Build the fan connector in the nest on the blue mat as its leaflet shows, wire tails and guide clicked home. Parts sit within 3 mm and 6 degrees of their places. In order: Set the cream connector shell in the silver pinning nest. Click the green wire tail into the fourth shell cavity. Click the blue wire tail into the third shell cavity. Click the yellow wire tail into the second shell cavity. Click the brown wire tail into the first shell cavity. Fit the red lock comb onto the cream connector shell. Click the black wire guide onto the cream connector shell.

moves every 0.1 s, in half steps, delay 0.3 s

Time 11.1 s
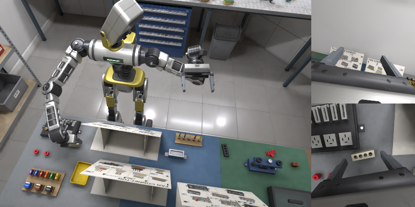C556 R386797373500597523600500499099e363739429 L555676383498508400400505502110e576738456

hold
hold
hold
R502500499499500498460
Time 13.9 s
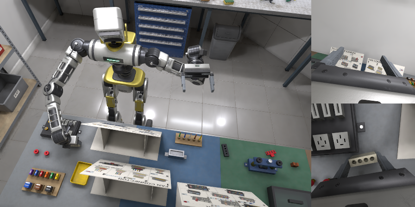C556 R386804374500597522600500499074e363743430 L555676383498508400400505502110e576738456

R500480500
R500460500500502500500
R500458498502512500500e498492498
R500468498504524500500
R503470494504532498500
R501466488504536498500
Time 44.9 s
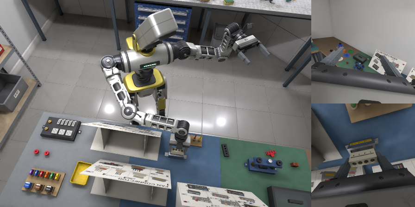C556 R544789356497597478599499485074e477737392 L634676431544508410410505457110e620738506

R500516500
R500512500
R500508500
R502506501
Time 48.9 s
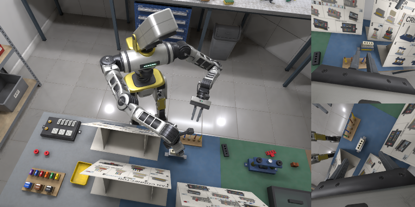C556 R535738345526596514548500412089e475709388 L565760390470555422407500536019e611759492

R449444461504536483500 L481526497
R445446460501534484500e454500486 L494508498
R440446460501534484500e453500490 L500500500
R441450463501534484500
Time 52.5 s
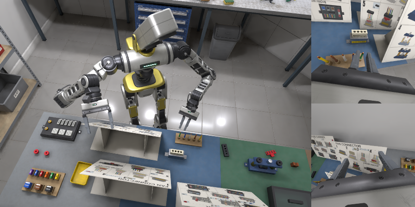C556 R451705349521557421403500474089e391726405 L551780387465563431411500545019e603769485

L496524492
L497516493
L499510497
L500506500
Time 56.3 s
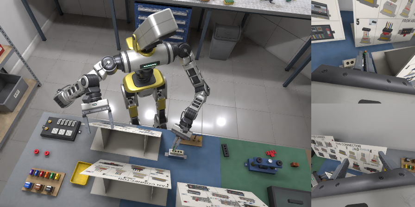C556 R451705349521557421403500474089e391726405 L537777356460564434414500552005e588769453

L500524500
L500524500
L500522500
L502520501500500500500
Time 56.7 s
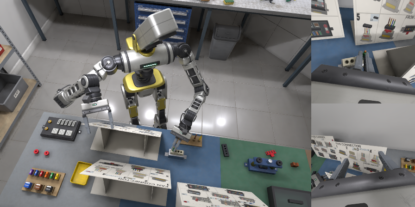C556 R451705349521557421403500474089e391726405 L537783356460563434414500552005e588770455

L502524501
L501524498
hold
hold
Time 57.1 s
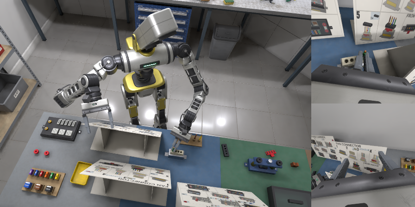C556 R451705349521557421403500474089e391726405 L537784356460562433414500552005e588771456

L501512498
L501504498503500499511
L501502498503500499500
L500496500
hold
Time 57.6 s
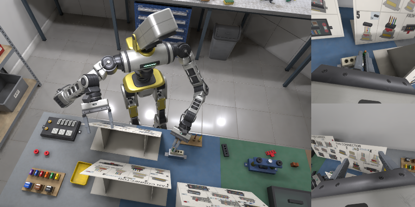C556 R450705349521557421403500474089e391726405 L537784356460563433415500552008e588771456

hold
hold
L508488510
L514476522
L519468529
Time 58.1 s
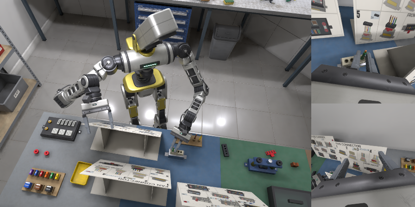C556 R451705349521557421403500474089e391726405 L537784356460563434415500552016e588771455

L521466533
L525470538
L530480544
L541490557497498501500
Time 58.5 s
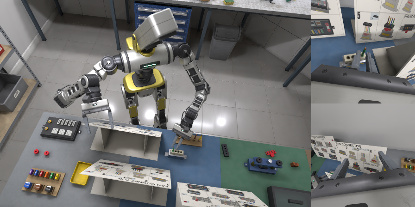C556 R451705349521557421403500474089e391726405 L539780360460563434414500552016e591770458

L552496569495496504503
L560502576492494504500
L559504573491492506500
L548504561492492504500e526482594
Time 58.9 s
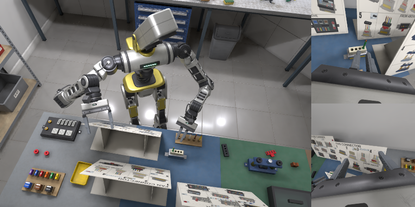C556 R451705349521557421403500474089e391726405 L546775370460563433414500551016e598768466

L534502542493494503500
L519502522
hold
hold
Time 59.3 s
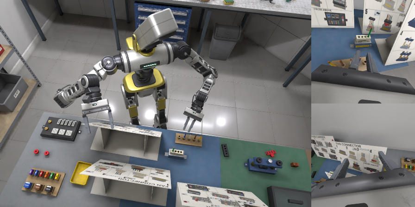C556 R451705349521557421403500474089e391726405 L558776385462557427411500547019e606765488

hold
L497520493
L492540487
L490550483
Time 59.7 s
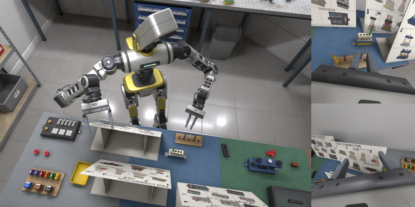C556 R451705349521557421403500474089e391726405 L560776388462556426411500546019e608764493

L492550483
L495544487
L495534489
L496524492
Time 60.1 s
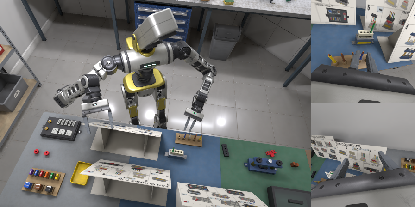C556 R451705349521557421403500474089e391726405 L559784385462556426411500546019e604768492

L496516495
L498510496
hold
L501502498
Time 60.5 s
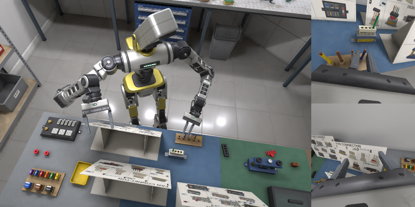C556 R451705349521557421403500474089e391726405 L558790383462556426411500546019e602770491

L500500500500500500480
L500500500
hold
hold
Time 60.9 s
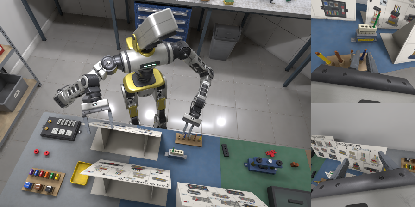C556 R451705349521557421403500474089e391726405 L558792382462556426411500546017e601770491

hold
hold
L500480500
L500460500
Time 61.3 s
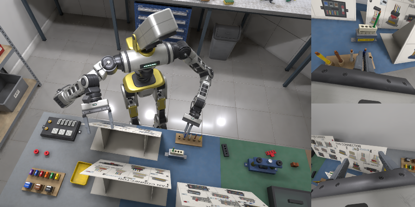C556 R451705349521557421403500474089e391726405 L558791382462556426411500546005e601770491

L500446500
L500446500
L500450493502508501500
L501458484502516501500
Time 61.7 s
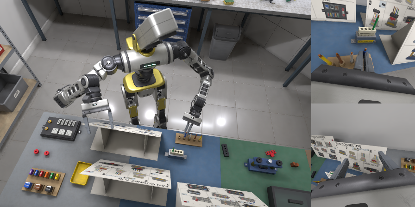C556 R451705349521557421403500474089e391726405 L558787382462556426411500546005e602770490

L504466469500526500500
L505470457498534499500
L503474456500538500500
L501478462499538502500
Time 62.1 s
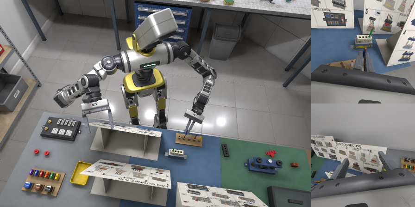C556 R451705349521557421403500474089e391726405 L558777381458556429414499550006e605766485

L502480468499538502500
L502484472500538500500
L501484474498540499500
L502484475498540499500
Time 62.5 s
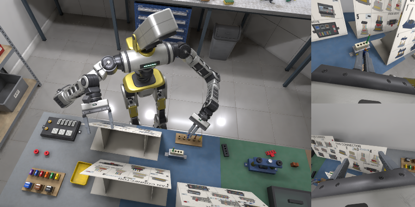C556 R451705349521557421403500474089e391726405 L559771372441556442430500571006e607762472

L505484472500538500500
L506484470500536500500
L504486476500530500500
L503490485498522499500
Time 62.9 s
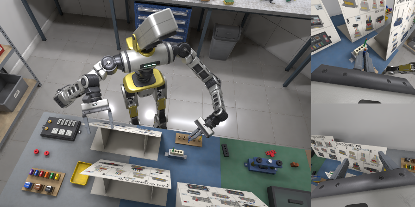C556 R451705349521557421403500474089e391726405 L559768366427556461453500588006e604757457

L502496494498512499500
hold
hold
hold
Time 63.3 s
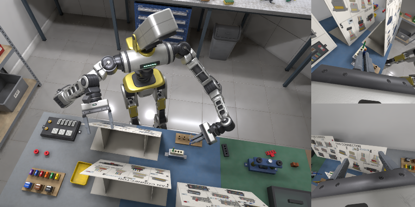C556 R451705349521557421403500474089e391726405 L560765362420555479474500597006e599750444

hold
L501500498
L501502498
L501502498
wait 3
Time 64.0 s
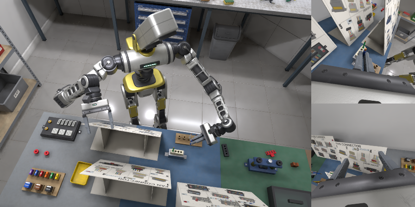C556 R451705349521557421403500474089e391726405 L560765361419556480476500597006e598749443

L471506493
L444512486
L433518484
L440518486
L448520487
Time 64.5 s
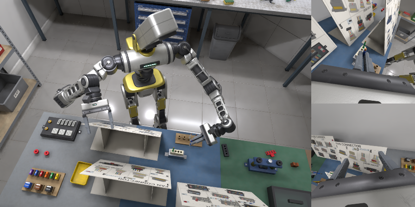C556 R451705349521557421403500474089e391726405 L558765361419556480476500597006e597749442

L459520489502500501500
L473520494
L483520496
L492520497
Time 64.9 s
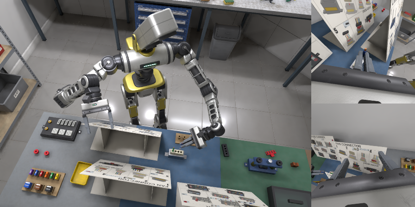C556 R451705349521557421403500474089e391726405 L545769357420556480476500597006e592752440

L498522499
L502524501
L500524500
L500526500
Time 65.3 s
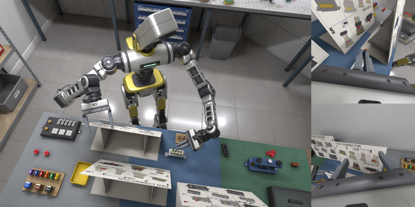C556 R451705349521557421403500474089e391726405 L541774356419556480476500597006e589754439

L500524500
L502524501
L502526501
L503526499
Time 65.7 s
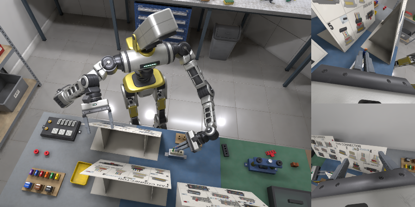C556 R451705349521557421403500474089e391726405 L541779356419555480476500597006e589755439

L501522498
L503520499499500497500
L503524499
L503524499
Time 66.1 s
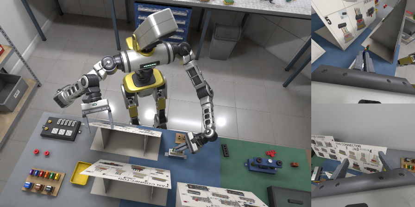C556 R451705349521557421403500474089e391726405 L541784356419555480476499597006e587757439

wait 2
L503514499
L503504499502500497511
R502500497 L503502499
hold
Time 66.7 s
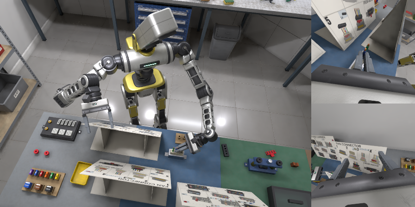C556 R451705349521557421403500474089e391726405 L541784357418554480477500597006e587757439

hold
hold
hold
hold
